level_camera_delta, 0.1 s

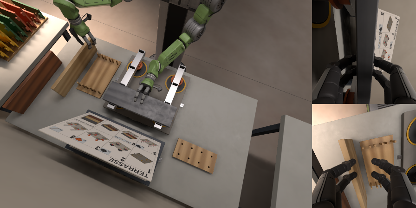R -360 714 620, 0 100 0, 84 0 -54, 36, tips 18 -26 147, 18 26 147, -18 26 146, -18 -26 147. L -51 774 283, -39 -1 -92, 0 -100 1, 19, tips 18 17 146, 18 -18 147, -18 -18 146, -18 17 146. Base. Camera 1691, 5 94 33, 100 -6 0

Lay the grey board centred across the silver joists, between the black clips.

R490501491500498500501t500500500i500501500m500501500r500499500 L506501514500500500509t500505500i500494500m500494500r500506500 B500500500
